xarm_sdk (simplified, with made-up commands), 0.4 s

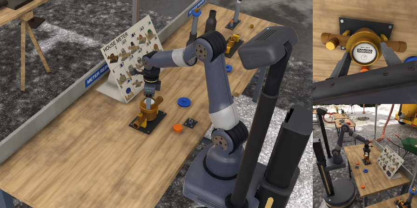R 480 -105 116, 0 1 -100, 40 -92 0, 69. Base. Camera -198 1167 1314, 34 -68 -64, -87 -49 6
arm.set_servo_cartesian([480.0, -105.5, 116.0, -179.7, -0.3, 23.6])
arm.set_gripper_position(529)
base.move(0.0, 0.0, 0.0)

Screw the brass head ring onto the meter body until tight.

arm.set_servo_cartesian([479.5, -104.8, 116.7, -179.7, -0.1, 74.7])
base.move(0.1, 0.1, 0.0)
